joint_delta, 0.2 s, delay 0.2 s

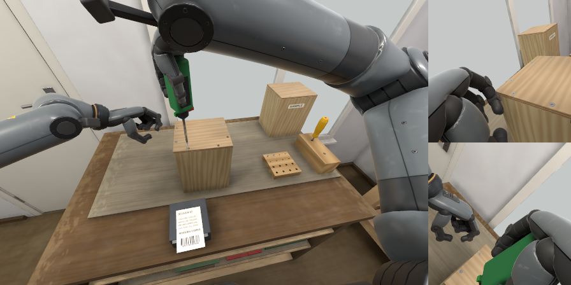R joints 97 50 -49 122 82 -98 74, 461 34 419, 1 1 -100, 96 29 1, 34, tips 5 20 122, 25 68 124, 6 74 124, -15 76 121. L joints 49 88 -41 127 101 -35 22, 540 125 253, -2 -46 -89, -82 52 -25, 8, tips 17 -30 107, 25 -64 109, 6 -44 75, -13 -40 66. Torso joints 634. Base. Head -8 43. Camera 133 -11 574, 73 -10 -68, -14 -99 0

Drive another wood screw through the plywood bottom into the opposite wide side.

R493501495509492504505485t511547480i498476491m500485496r501492499 L500500500500500500500501t500501501i500500500m500500500r500500499 B500500500
